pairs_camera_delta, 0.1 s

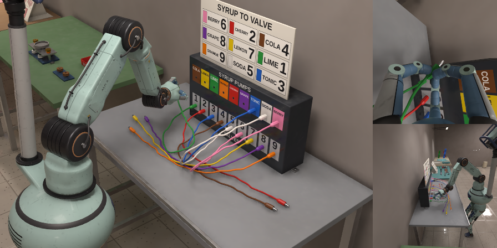R -35 -145 2060, 34 -19 92, 79 -47 -39, 7, tips 0 -16 134, 4 1 125, -12 8 134. Base. Camera 1101, 0 -85 -52

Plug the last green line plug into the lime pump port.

position x=-17 y=+0 z=+27 rotation rx=-5.0 ry=-7.4 rz=-1.1 grip=-7 thumb thumb_x=+0 thumb_y=+11 thumb_z=-9 index index_x=+0 index_y=+0 index_z=+2 middle middle_x=+9 middle_y=-12 middle_z=-9 | base forward=+0 left=+0 turn_left=+0.0
